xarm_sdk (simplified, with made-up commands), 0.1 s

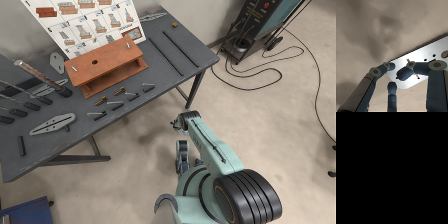R 353 98 57, 6 -18 -98, 47 -86 19, 10, tips 0 0 146, 17 9 108, -16 10 108. Base. Camera 79 213 1242, 37 2 -93, 5 -100 0
arm.set_servo_cartesian([352.8, 97.7, 56.7, 169.1, 2.1, 28.5])
arm.set_gripper_position(57)
arm.move_thumb(0.0, 0.3, 146.4)
arm.move_index(16.7, 9.5, 108.1)
arm.move_middle(-16.3, 9.7, 108.2)
base.move(0.0, 0.0, 0.0)

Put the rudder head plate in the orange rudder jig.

arm.set_servo_cartesian([352.1, 97.0, 32.4, 168.0, -1.1, 28.9])
arm.set_gripper_position(60)
arm.move_thumb(0.0, 0.0, 146.1)
arm.move_index(16.9, 9.5, 108.0)
arm.move_middle(-16.3, 9.8, 108.1)
